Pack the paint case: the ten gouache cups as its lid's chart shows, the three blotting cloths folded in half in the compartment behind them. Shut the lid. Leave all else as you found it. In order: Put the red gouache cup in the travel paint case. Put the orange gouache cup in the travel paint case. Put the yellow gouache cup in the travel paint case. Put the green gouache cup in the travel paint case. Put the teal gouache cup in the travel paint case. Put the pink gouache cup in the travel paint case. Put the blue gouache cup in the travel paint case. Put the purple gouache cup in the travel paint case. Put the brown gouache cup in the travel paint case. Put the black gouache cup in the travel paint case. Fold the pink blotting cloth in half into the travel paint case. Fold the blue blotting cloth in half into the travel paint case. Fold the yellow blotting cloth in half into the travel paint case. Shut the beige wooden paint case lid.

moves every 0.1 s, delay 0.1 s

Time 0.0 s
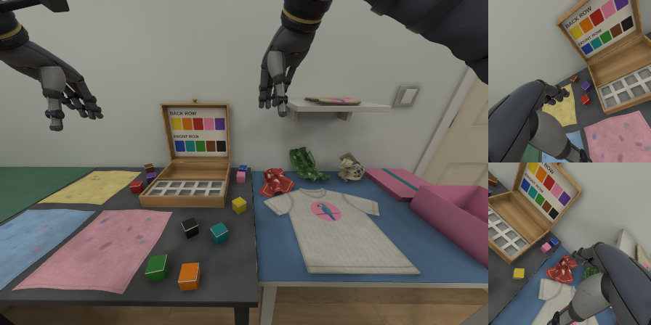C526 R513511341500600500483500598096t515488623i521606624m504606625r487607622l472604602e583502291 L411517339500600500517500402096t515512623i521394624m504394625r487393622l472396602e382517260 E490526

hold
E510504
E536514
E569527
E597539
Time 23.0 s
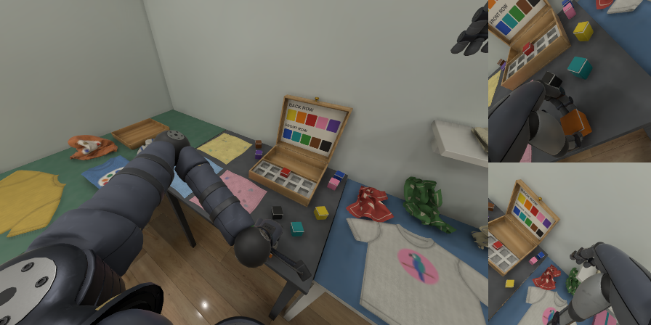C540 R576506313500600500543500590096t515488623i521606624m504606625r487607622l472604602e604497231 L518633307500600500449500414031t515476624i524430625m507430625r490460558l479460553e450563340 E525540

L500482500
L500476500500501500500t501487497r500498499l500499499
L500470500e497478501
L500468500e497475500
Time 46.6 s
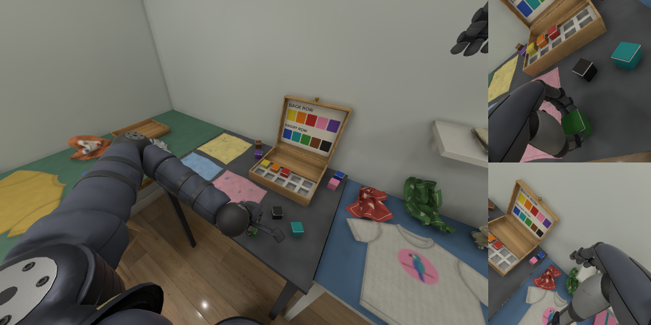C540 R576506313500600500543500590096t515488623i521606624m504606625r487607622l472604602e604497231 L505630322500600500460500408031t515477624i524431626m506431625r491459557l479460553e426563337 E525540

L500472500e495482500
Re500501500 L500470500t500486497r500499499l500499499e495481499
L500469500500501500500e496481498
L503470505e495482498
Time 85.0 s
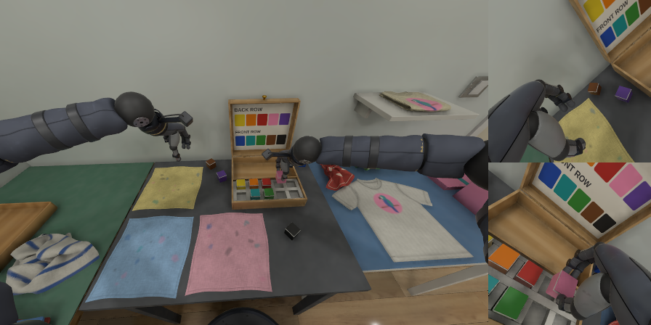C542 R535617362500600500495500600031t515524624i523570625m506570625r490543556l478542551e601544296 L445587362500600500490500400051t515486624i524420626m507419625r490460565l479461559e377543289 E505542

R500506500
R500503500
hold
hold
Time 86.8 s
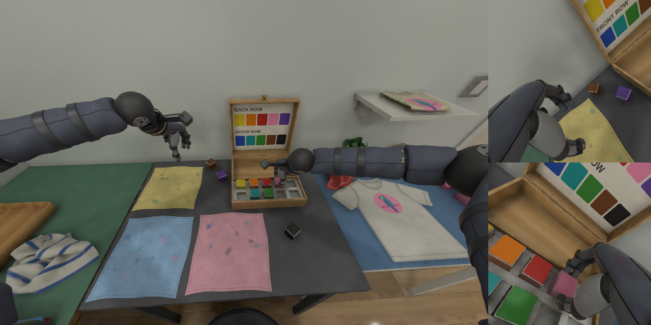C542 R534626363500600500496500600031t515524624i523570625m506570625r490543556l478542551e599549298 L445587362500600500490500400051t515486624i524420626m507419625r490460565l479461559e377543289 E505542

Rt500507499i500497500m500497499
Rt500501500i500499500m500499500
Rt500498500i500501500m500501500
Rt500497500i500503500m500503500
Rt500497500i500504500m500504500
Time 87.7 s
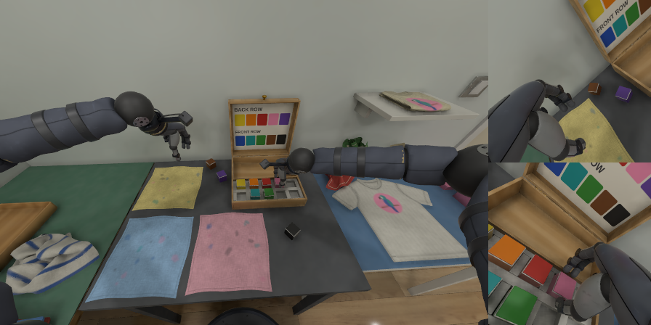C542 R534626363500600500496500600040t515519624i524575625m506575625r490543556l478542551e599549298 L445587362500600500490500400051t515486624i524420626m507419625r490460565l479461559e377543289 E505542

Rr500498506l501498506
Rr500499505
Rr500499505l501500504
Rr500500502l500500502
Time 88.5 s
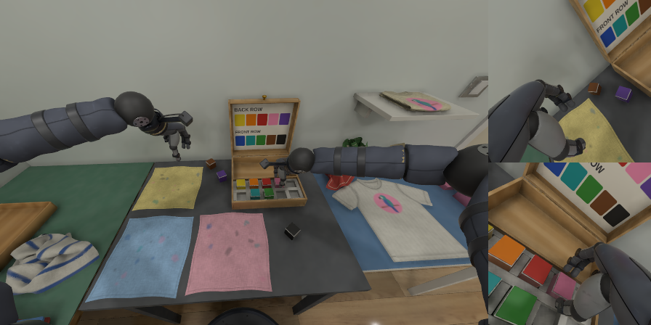C542 R534626363500600500496500600041t515519624i524575625m506575625r490540566l479539559e599549298 L445587362500600500490500400051t515486624i524420626m507419625r490460565l479461559e377543289 E505542

R500479500
R501475500
R506476506t500499500m500501500
R514479515500501500500
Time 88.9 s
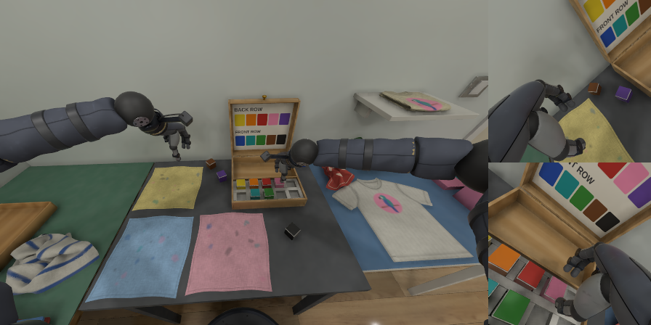C542 R534617364500600500496500600041t515519624i524575625m506575625r490540566l479539559e600544296 L445587362500600500490500400051t515486624i524420626m507419625r490460565l479461559e377543289 E505542

R522486524500502500500i500501500m500501500
R528494530500503500500
R531500533500503500500t500499500i500501500m500501500
R532501534500503500500
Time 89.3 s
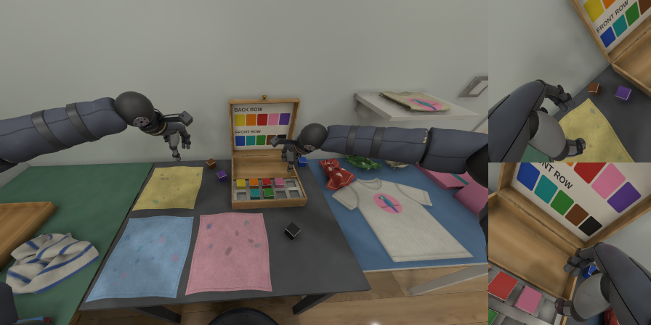C542 R545611375500600500499500600043t515518624i524576625m506576625r490540566l479539559e601543295 L445587362500600500490500400051t515486624i524420626m507419625r490460565l479461559e377543289 E505542

R532501534t500498500i500501500m500501500
R532501534501502500500
R531501534501503500500i500501500m500501500
R531501534501503500500
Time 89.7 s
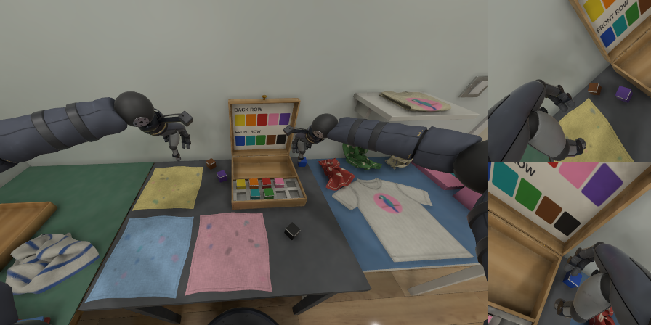C542 R557612388500600499502501600045t515517624i524577625m506577625r490540566l479539559e600546297 L445587362500600500490500400051t515486624i524420626m507419625r490460565l479461559e377543289 E505542

R529504531501503500500i500501500m500501500
R526510527
R517515519500502500500
R508518508
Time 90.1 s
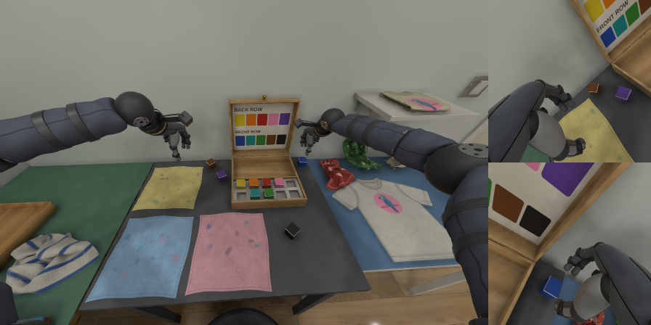C542 R569614401500600500506500600047t514516624i524578625m506578626r490540566l479539559e593552301 L445587362500600500490500400051t515486624i524420626m507419625r490460565l479461559e377543289 E505542

R502516502
R501510500
R500505499
R500502499
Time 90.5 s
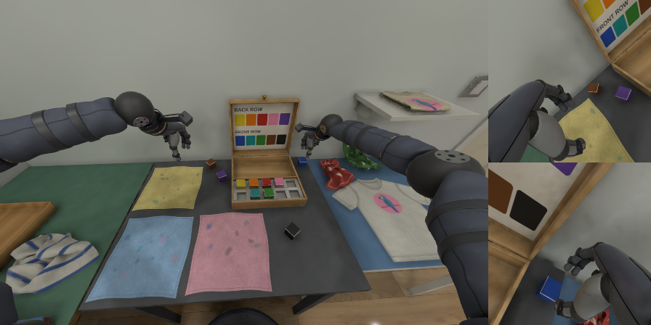C542 R572620403500600499507501600047t514516624i524578625m506578626r490540566l479539559e590556303 L445587362500600500490500400051t515486624i524420626m507419625r490460565l479461559e377543289 E505542

hold
R500500500
hold
R500501500
R500504500
R500508500
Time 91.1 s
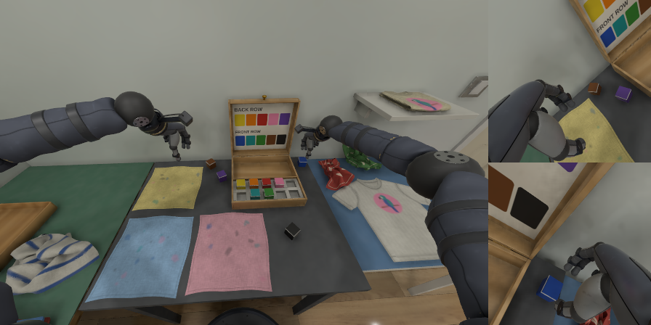C542 R572621403500600500507500600047t514516624i524578625m506578626r490540566l479539559e590557303 L445587362500600500490500400051t515486624i524420626m507419625r490460565l479461559e377543289 E505542

R499513501
R499515501
R500516501
R500515501
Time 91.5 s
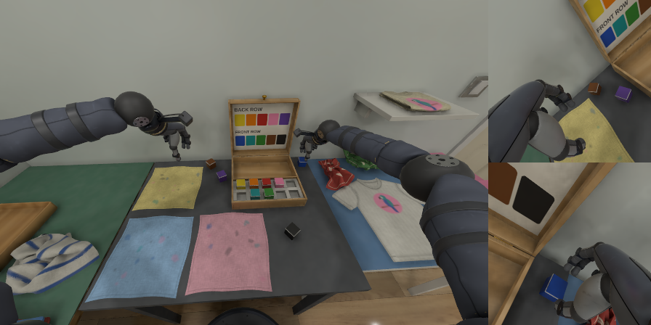C542 R571627403500600499507501600047t515516624i524578625m506578626r490540566l479539559e589561303 L445587362500600500490500400051t515486624i524420626m507419625r490460565l479461559e377543289 E505542

R500513500
R500510499
R500507500
R500504500
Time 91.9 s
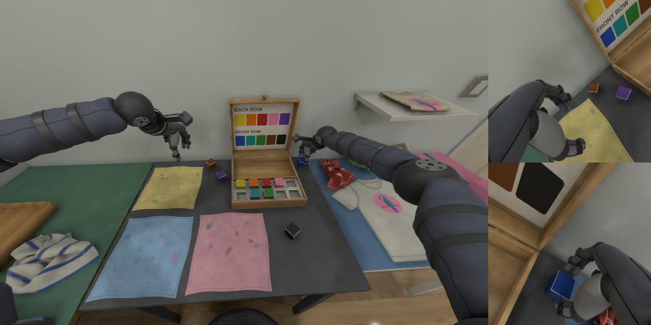C542 R571632404500600500507501600047t515516624i524578625m506578626r490540566l479539559e588563304 L445587362500600500490500400051t515486624i524420626m507419625r490460565l479461559e377543289 E505542

hold
hold
Rt500504500i500496500m500495500
Rt500512500i500488500m500488500
Ri500488500m500488500
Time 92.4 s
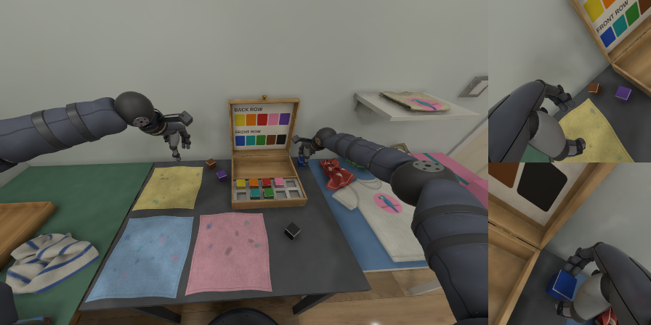C542 R571633404500600500507500600045t515517624i524577625m506577626r490540566l479539559e587564304 L445587362500600500490500400051t515486624i524420626m507419625r490460565l479461559e377543289 E505542

Rt501502500i500499500m500499500
Rt501506498i499500499m500500498r500500499l500500499
Rt502512497i499498499m500497498r500500497l501500497
Rt501512497i499495499m500495498
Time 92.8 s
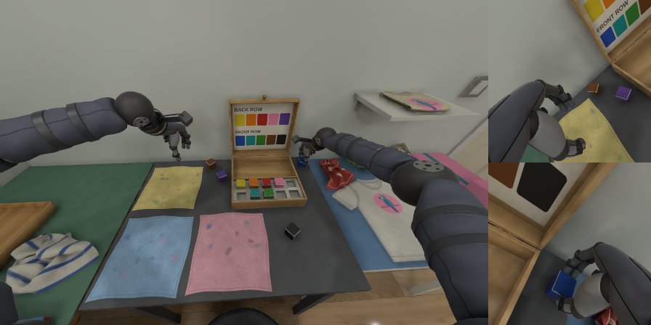C542 R571633404500600500507500600033t515523624i524572625m506571625r490540565l479539559e587564304 L445587362500600500490500400051t515486624i524420626m507419625r490460565l479461559e377543289 E505542

Rt501512498i499492499m500492498r500500497l501501497
Rt500512498r500500497l501500497
Rm499492498l500500498
Rt500513497i500493498r500500497l500500498
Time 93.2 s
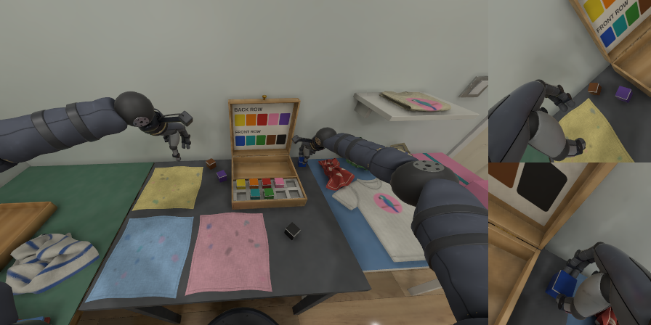C542 R571633404500600500507500600031t515524624i523571626m507570625r491540562l479539555e587564304 L445587362500600500490500400051t515486624i524420626m507419625r490460565l479461559e377543289 E505542

hold
R500497500r499501497l500501498
R500492500
R500485500
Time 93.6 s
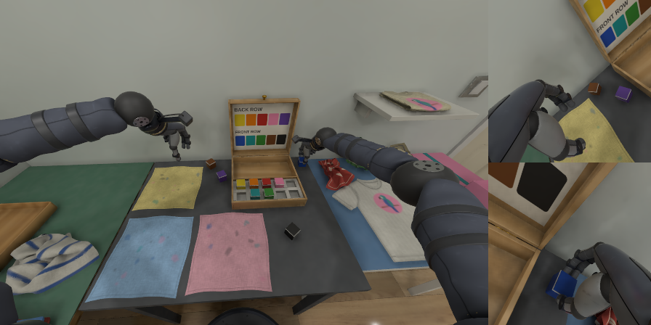C542 R571633404500600499507501600031t514524624i524570625m506570625r490540559l479540553e587563304 L445587362500600500490500400051t515486624i524420626m507419625r490460565l479461559e377543289 E505542

R500478499t501514497r500501499l500501499
R500472499
R500469500
R499468500500499500500r500501499l500501499
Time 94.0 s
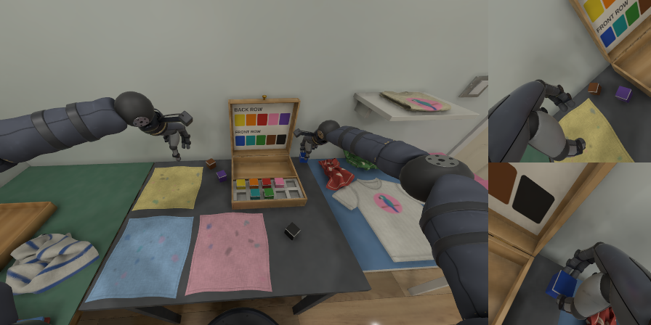C542 R571624404500600500507500600031t514524624i524570625m506570625r490541557l478541552e590559303 L445587362500600500490500400051t515486624i524420626m507419625r490460565l479461559e377543289 E505542

R500469497e506479497
R498472487500499500500e516478491
R496475476500499500500e525477484
R493485464500499500500
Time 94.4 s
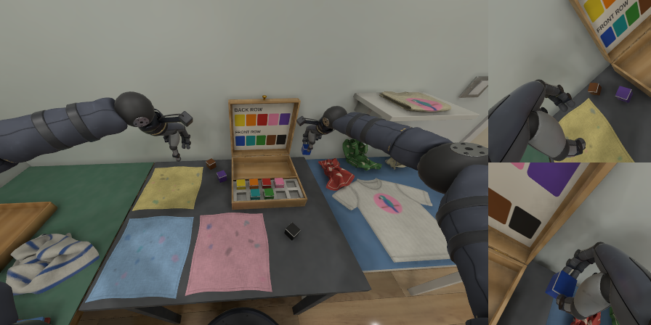C542 R571611401500600500506500600031t514524624i524570625m506570625r490542556l478542551e594550301 L445587362500600500490500400051t515486624i524420626m507419625r490460565l479461559e377543289 E505542

R489494457500498500500
R480500458
R471501464499498500500
R462501472
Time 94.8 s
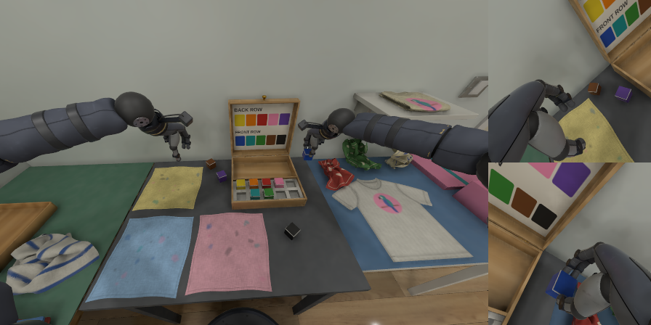C542 R564607383500600501504499600031t514524624i524570625m506570625r490542556l478542551e606542292 L445587362500600500490500400051t515486624i524420626m507419625r490460565l479461559e377543290 E505542

R458500477499499500500
R456500479499498501500
R457500479
R457500478500498500500
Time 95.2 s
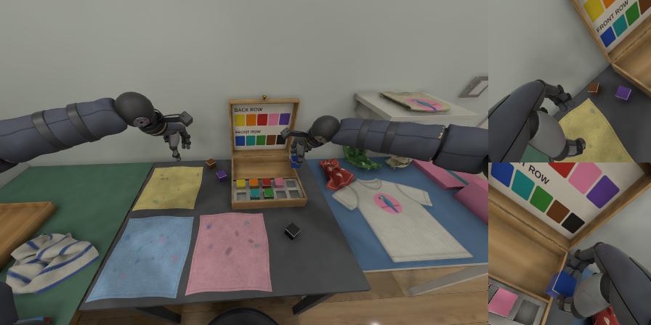C542 R548607374500600500502500600031t514524624i524570625m506570625r490542556l478542551e604541293 L445587362500600500490500400051t515486624i524420626m507419625r490460565l479461559e377543289 E505542

R457500478
R457500479500498500500
R457499479e477493512
R457500479499499500500
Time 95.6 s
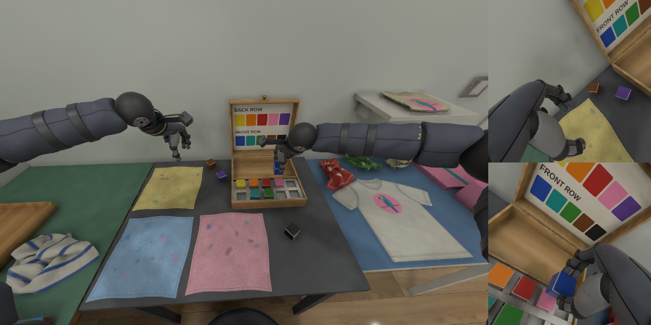C542 R527607364500600500499500600031t514524624i524570625m506570625r490542556l478542551e594538299 L445587362500600500490500400051t515486624i524420626m507419625r490460565l479461559e377543289 E505542

R457500479499498500500
R457500478
R458500479500498500500
R460503480
